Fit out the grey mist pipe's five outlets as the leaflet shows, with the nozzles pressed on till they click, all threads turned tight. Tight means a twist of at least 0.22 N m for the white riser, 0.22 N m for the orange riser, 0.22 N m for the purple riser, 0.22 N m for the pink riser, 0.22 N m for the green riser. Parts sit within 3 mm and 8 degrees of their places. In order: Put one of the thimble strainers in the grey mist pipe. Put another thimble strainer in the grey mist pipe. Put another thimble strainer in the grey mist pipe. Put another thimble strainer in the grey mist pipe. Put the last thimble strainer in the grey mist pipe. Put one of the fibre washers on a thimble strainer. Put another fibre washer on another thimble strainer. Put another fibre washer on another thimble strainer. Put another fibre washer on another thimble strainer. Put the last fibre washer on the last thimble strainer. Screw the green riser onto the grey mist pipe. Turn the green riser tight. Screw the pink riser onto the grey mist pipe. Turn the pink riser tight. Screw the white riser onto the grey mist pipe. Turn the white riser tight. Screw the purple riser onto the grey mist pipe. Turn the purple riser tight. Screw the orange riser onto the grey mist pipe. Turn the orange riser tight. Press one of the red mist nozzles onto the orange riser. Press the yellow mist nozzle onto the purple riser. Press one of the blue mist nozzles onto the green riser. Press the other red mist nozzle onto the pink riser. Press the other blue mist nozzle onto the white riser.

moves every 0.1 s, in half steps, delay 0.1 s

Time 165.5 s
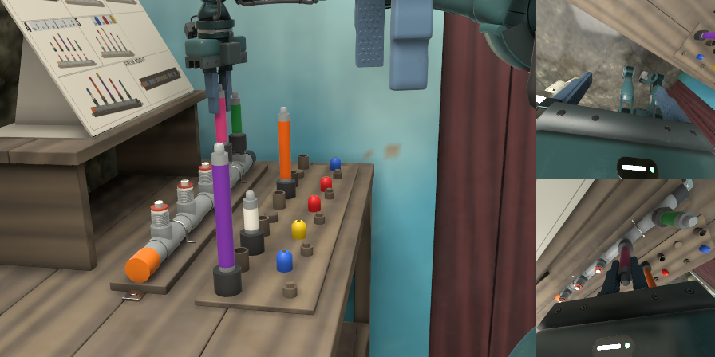C517 R472553521500600501572499569019e547498529 L515515351499600500497500600110e556479292

R500506500500606500500e498496499
R500506500500606500500
R500506500500606500500
R500506500500606500500
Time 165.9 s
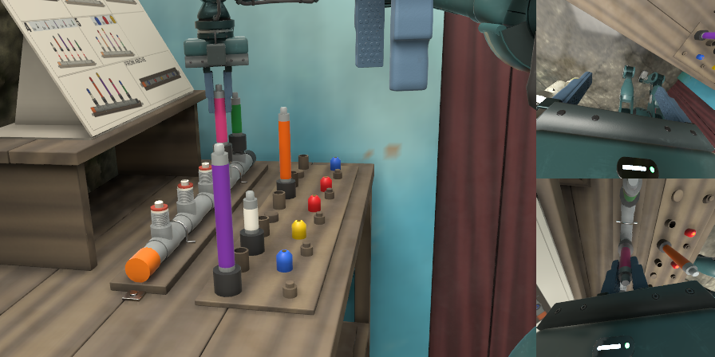C517 R472553521501600501600499497019e547497529 L515515351499600500497500600110e556479292

R500506498500606500500e500494498
R500506498500606500500
R500506498500606500500
R500506498500606500500
